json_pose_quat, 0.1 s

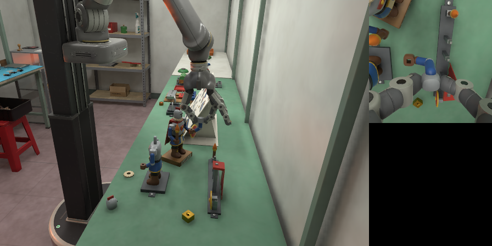R 581 -282 1045, 9 -5 -99, 99 6 9, 18, tips 0 -22 174, 30 94 176, 0 20 177, -30 98 175. Camera 639 -1185 1425, -12 91 -41, 99 14 3
{"arm": {"position": [0.581, -0.282, 1.045], "rotation": [0.051, 0.685, 0.727, 0.011], "gripper": 0.018, "thumb": [0.000, -0.022, 0.174], "index": [0.030, 0.094, 0.176], "middle": [0.000, 0.020, 0.177], "ring": [-0.030, 0.098, 0.175]}}

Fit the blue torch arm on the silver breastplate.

{"arm": {"position": [0.528, -0.299, 1.064], "rotation": [0.040, 0.686, 0.727, 0.017], "gripper": 0.004, "thumb": [0.000, 0.013, 0.156], "middle": [0.000, -0.032, 0.144]}}
